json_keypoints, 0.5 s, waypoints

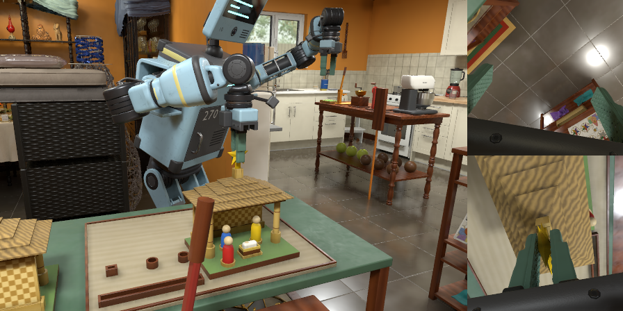R 482 -466 252, 1 -1 -100, 83 -56 1, 13. L 468 251 448, 0 0 -100, 0 100 0, 110. Base. Camera 907 -1187 467, -50 83 -25, 85 52 2
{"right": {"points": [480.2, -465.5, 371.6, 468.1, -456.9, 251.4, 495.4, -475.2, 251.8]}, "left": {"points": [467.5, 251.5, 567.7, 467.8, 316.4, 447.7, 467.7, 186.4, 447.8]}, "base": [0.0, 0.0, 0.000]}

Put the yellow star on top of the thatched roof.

{"right": {"points": [480.6, -464.6, 366.1, 462.0, -452.7, 245.8, 501.8, -479.4, 246.5]}, "left": {"points": [467.6, 251.5, 567.7, 467.9, 316.4, 447.7, 467.8, 186.4, 447.8]}, "base": [-0.2, 0.0, 0.000]}
